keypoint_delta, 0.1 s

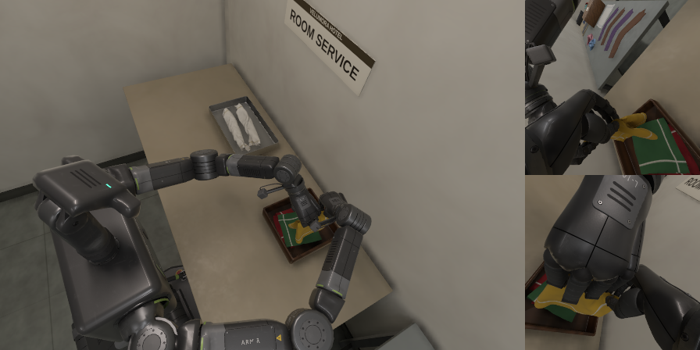R 293 840 426, 16 98 10, -25 -6 97, 0, tips 17 44 122, 22 58 126, 3 58 125, -13 53 122, -28 55 109. L 207 837 394, 23 96 15, -47 -3 88, 0, tips 16 -44 122, 21 -57 125, 5 -57 124, -13 -53 121, -27 -55 109. Base. Camera 1875, 7 82 56, 100 -8 0

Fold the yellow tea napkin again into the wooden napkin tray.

R499499499500500501500500501t502525487i498482493m501493496r500500500l500500500 L499499499500500501500500501t503476487i499517493m500507497r500500500l500500500 B500500500
